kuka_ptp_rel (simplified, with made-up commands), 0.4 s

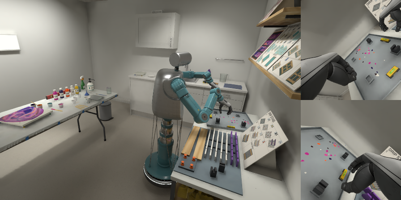R joints 41 17 -38 116 8 -107 54, 498 -130 139, 4 5 -100, 97 -23 3, 42, tips 15 18 125, 21 75 126, 4 75 126. L joints 82 50 -72 120 58 -77 51, 483 159 211, 0 0 -100, -95 32 0, 0, tips 14 -42 123, 21 -50 125, 4 -49 124. Torso joints 355. Base. Camera -107 -1458 738, -5 93 -36, 100 6 3

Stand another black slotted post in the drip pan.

R: PTP_REL {A1 -0.22, A2 10.78, A3 16.97, A4 2.77, A5 11.24, A6 6.52, A7 -7.29}
R: GRIP(42.7)
